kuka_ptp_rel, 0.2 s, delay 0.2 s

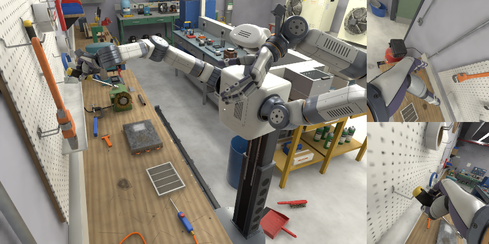R joints 122 25 -110 64 50 -105 114, 709 -341 1492, 45 -37 -81, 0 -91 41, 22, tips 17 27 123, 18 65 125, 3 62 125, -12 58 121, -27 59 109. L joints 21 128 36 118 -65 70 -36, 406 243 1624, 71 -61 -36, -45 -78 43, 96, tips 15 12 123, 21 -106 124, 4 -106 125, -13 -107 122, -28 -104 102. Torso joints 884. Base. Camera 811 735 1891, -41 -73 -55, -87 50 -1

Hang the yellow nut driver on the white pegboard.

R: PTP_REL {A1 -0.51, A2 -0.15, A3 -0.03, A4 -0.36, A5 -0.19, A6 0.34, A7 0.19}
R: GRIP(6.5)
